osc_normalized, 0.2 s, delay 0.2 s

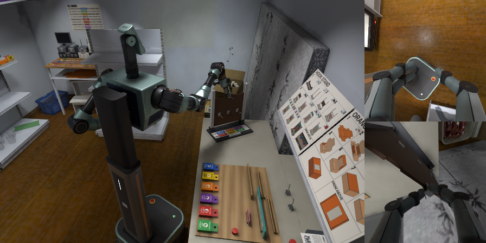R 717 -215 1107, 34 -26 -90, 90 39 22, 16, tips 0 -8 144, 12 14 145, -12 37 147. L 53 293 821, -34 14 -93, 82 52 -22, 39, tips 0 29 146, 12 -28 146, -12 -28 147. Base. Camera -674 -911 1878, 65 53 -55, 62 -79 -3

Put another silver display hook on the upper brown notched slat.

[0.002, -0.003, -0.028, 0.000, 0.000, 0.000, 0.98, 0.000, 0.000, 0.000, 0.000, 0.000, 0.000, 0.000, 0.000, 0.000, 0.000, 0.000, 0.000, 0.000, 0.000, 0.000, 0.37, 0.000, 0.000, 0.000, 0.000, 0.000, 0.000, 0.000, 0.000, 0.000, 0.000, 0.000, 0.000]
